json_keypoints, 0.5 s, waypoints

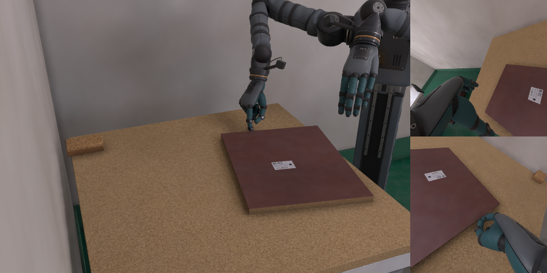R 296 -333 26, -13 36 -92, 85 -44 -29, 0, tips 33 78 95, 24 105 123, 6 41 64, -10 38 59, -22 37 55. L 511 -42 239, 0 0 -100, -100 0 0, 96, tips 15 12 123, 21 -106 124, 4 -106 125, -13 -107 122, -28 -104 102. Camera 1586 101 696, -79 -40 -47, -44 90 -2
{"right": {"points": [311.4, -376.2, 137.3, 287.5, -328.7, 29.3, 304.5, -337.4, 23.5], "thumb": [32.8, 77.8, 94.6], "index": [23.9, 105.2, 123.1], "middle": [5.7, 40.6, 63.7], "ring": [-9.6, 37.8, 59.0], "little": [-21.9, 37.1, 54.7]}, "left": {"points": [511.2, -42.5, 358.7, 453.1, -42.3, 238.8, 569.1, -42.1, 238.7], "thumb": [15.0, 12.0, 123.1], "index": [21.1, -105.6, 124.2], "middle": [4.0, -106.2, 125.3], "ring": [-12.6, -106.9, 121.5], "little": [-28.2, -104.4, 102.2]}}

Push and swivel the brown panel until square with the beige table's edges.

{"right": {"points": [394.2, -332.4, 137.3, 372.4, -285.5, 28.6, 389.7, -294.1, 23.2], "thumb": [32.7, 78.4, 94.6], "index": [31.6, 114.5, 119.5], "middle": [5.7, 40.6, 63.6], "ring": [-9.6, 37.7, 59.1], "little": [-21.7, 37.5, 54.9]}, "left": {"points": [512.8, -42.2, 358.2, 454.5, -41.9, 238.3, 570.5, -41.8, 238.1]}}
